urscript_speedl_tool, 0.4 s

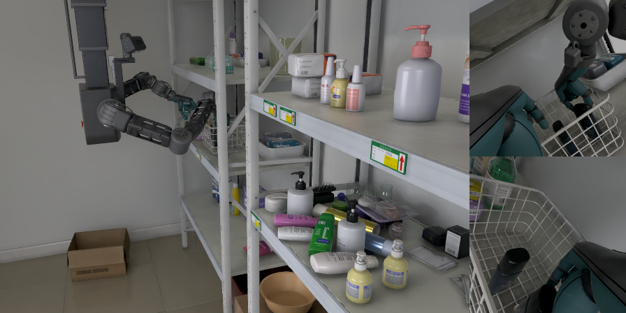R -84 520 2228, -2 100 1, 63 0 78, 23, tips 16 21 125, 15 72 126, 6 45 63, -10 43 56. L -253 437 2268, 33 94 -3, -93 32 -20, 38, tips 15 -10 125, 15 -83 125, 6 -43 74, -10 -40 66. Base. Camera 637, -1 29 96, 100 2 0

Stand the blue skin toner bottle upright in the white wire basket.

speedl(in_tool([0.000, 0.000, 0.006, 0.00, 0.00, 0.00]), a=5) # right
rq_move(234) # right
set_thumb([0.000, 0.000, 0.000]) # right
set_index([0.000, 0.000, 0.000]) # right
set_middle([0.000, 0.000, 0.000]) # right
set_ring([0.000, 0.000, 0.000]) # right
speedl(in_tool([0.000, 0.000, 0.000, 0.00, 0.00, 0.00]), a=5) # left
rq_move(154) # left
set_thumb([0.000, 0.000, 0.000]) # left
set_index([0.000, 0.000, 0.000]) # left
set_middle([0.000, 0.000, 0.000]) # left
set_ring([0.000, 0.000, 0.000]) # left
set_base([0.000, 0.000, 0.000])
